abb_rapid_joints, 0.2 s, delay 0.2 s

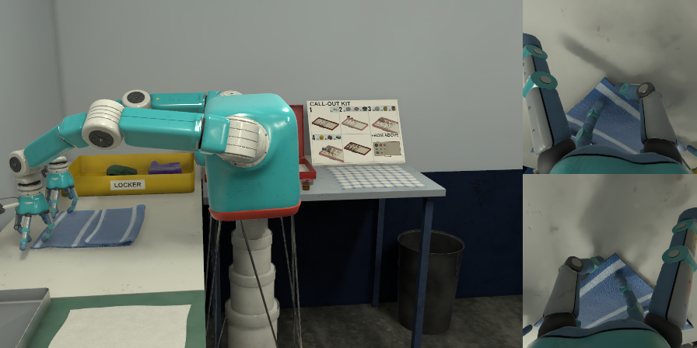R joints 95 23 -106 47 -63 70 38, 597 -122 19, -1 1 -100, -100 1 1, 26, tips 0 -20 124, 96 0 108, 0 19 123, -96 0 108. L joints 103 21 -126 49 -42 63 31, 597 134 25, -1 0 -100, 100 -1 -1, 25, tips 0 19 123, 97 0 108, 0 -19 123, -96 0 108. Torso joints 379. Base. Camera 95 1533 573, -8 -96 -26, -100 8 0
T_ROB_R: MoveAbsJ [95.4,22.5,-105.6,47.1,-62.9,69.7,38.1], vmax, fine, tool0;
T_ROB_R: g_MoveTo 25.6;
T_ROB_R: Set_thumb [0.0,-19.8,123.5];
T_ROB_R: Set_index [96.4,0.0,108.5];
T_ROB_R: Set_middle [0.0,19.2,123.4];
T_ROB_R: Set_ring [-96.3,0.0,108.5];
T_ROB_L: MoveAbsJ [103.2,21.0,-125.7,49.2,-42.5,62.6,31.0], vmax, fine, tool0;
T_ROB_L: g_MoveTo 25.1;
T_ROB_L: Set_thumb [0.0,19.3,122.9];
T_ROB_L: Set_index [96.5,0.0,108.3];
T_ROB_L: Set_middle [0.0,-19.2,123.3];
T_ROB_L: Set_ring [-96.1,0.0,108.4];
Set_torso [378.8];
Set_base [0.0,0.0,0.0];

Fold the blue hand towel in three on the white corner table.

T_ROB_R: MoveAbsJ [94.6,21.9,-105.7,46.2,-63.1,69.3,37.7], vmax, fine, tool0;
T_ROB_R: g_MoveTo 25.9;
T_ROB_R: Set_thumb [0.0,-19.6,123.5];
T_ROB_R: Set_index [96.3,0.0,108.3];
T_ROB_R: Set_middle [0.0,20.1,123.6];
T_ROB_R: Set_ring [-96.7,0.0,108.3];
T_ROB_L: MoveAbsJ [102.4,20.5,-125.7,48.5,-42.7,62.2,30.8], vmax, fine, tool0;
T_ROB_L: g_MoveTo 25.5;
T_ROB_L: Set_thumb [0.0,19.4,122.9];
T_ROB_L: Set_index [96.0,0.0,107.8];
T_ROB_L: Set_middle [0.0,-19.4,123.0];
T_ROB_L: Set_ring [-95.6,0.0,109.1];
Set_base [0.1,0.0,0.0];
